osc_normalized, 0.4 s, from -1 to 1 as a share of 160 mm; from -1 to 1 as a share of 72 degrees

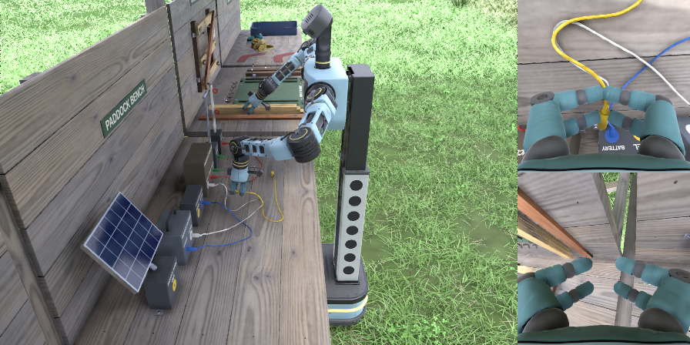R 422 -445 145, 61 -35 -71, 32 93 -18, 25, tips 19 -20 109, 19 21 109, -19 21 109, -19 -21 110. L 394 316 71, 9 2 -100, 8 100 2, 0, tips 19 4 106, 19 -6 106, -19 -10 106, -19 12 107. Base. Camera 210 1732 977, 6 -87 -49, -100 -5 -4

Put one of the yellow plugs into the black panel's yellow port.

[0.002, 0.002, 0.000, 0.000, 0.000, 0.000, 0.55, 0.000, 0.000, 0.000, 0.000, 0.000, 0.000, 0.000, 0.000, 0.000, 0.000, 0.000, 0.000, 0.023, 0.051, -0.001, -0.009, 0.034, 0.024, 1.00, 0.000, 0.000, 0.000, 0.000, 0.000, 0.000, 0.000, 0.000, 0.000, 0.000, 0.000, 0.000, 0.000, 0.000, 0.000]
